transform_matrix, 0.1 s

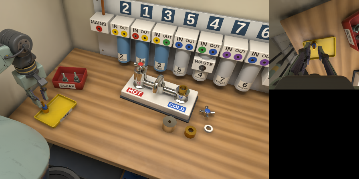R 541 312 79, -1 0 -100, 95 -31 -1, 23. Camera 154 -194 689, 65 23 -72, 34 -94 1
matrix: 0.312 0.950 -0.006 0.541 0.950 -0.312 0.002 0.312 0.000 -0.006 -1.000 0.079; gripper: 0.023

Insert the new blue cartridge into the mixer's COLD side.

matrix: 0.300 0.954 -0.005 0.541 0.954 -0.300 0.003 0.310 0.001 -0.005 -1.000 0.054; gripper: 0.021
